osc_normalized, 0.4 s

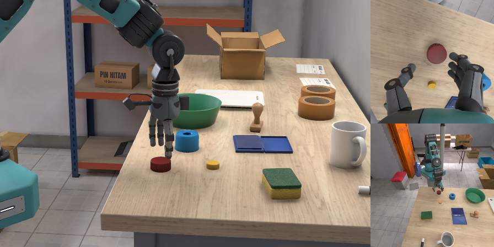R 270 434 60, 0 0 -100, -87 50 0, 63, tips 0 -40 122, 19 38 123, 0 38 123, -19 38 123. Camera 1245 -449 554, -68 66 -32, 69 72 1

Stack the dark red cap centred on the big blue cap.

[-0.037, -0.003, -0.040, 0.000, 0.000, 0.070, -0.13, 0.000, 0.017, 0.000, 0.000, -0.015, 0.000, 0.000, -0.015, 0.000, 0.000, -0.015, 0.000]
